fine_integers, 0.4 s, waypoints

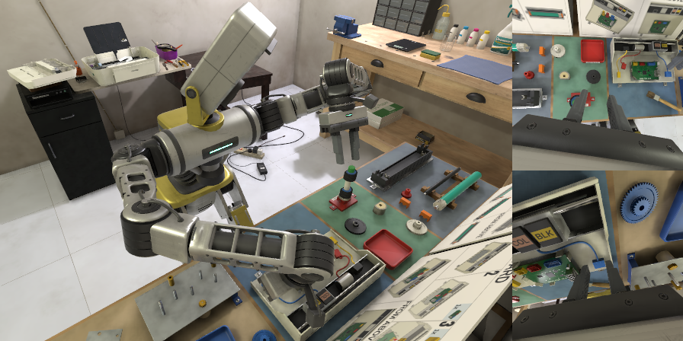R 475 -105 901, -40 3 -91, -6 -100 -1, 30. L 377 211 1038, 45 -12 -88, -26 -97 0, 36. Base. Camera 741 -373 1503, -61 49 -62, 61 79 1
47534,-10470,90079,-30543,953,6470,2976,37679,21137,103790,29639,-3858,7373,3601,0,0,0

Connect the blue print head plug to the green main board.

46428,-10423,87565,-30606,556,6482,2976,37679,21136,103770,29640,-3858,7371,3601,2,1,-1
